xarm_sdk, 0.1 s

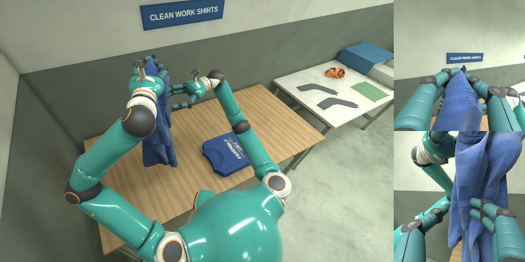R 402 52 662, -26 97 1, 97 26 1, 39, tips 0 -29 145, 12 28 147, -12 28 147. L 439 88 799, 90 -43 4, -43 -90 0, 3, tips 0 12 145, 12 -5 147, -12 -10 144. Base. Camera -76 219 1099, 56 -33 -76, -47 -88 4
right.set_servo_cartesian([402.3, 51.8, 662.2, 42.2, -89.0, -117.4])
right.set_gripper_position(264)
right.move_thumb(0.0, -28.7, 145.1)
right.move_index(11.5, 27.5, 146.5)
right.move_middle(-11.5, 27.5, 146.5)
left.set_servo_cartesian([439.5, 87.8, 799.3, 0.7, -87.6, 153.7])
left.set_gripper_position(19)
left.move_thumb(0.0, 12.3, 144.9)
left.move_index(11.5, -5.3, 146.9)
left.move_middle(-11.5, -10.1, 143.9)
base.move(0.0, 0.0, 0.0)

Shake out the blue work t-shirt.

right.set_gripper_position(268)
right.move_thumb(0.0, -29.0, 145.2)
right.move_index(11.5, 27.8, 146.6)
right.move_middle(-11.5, 27.8, 146.6)
left.set_servo_cartesian([439.3, 87.9, 799.7, -0.1, -87.6, 154.4])
left.set_gripper_position(0)
left.move_thumb(0.0, -14.9, 129.5)
left.move_index(11.5, 17.8, 134.0)
left.move_middle(-11.5, 4.7, 137.1)
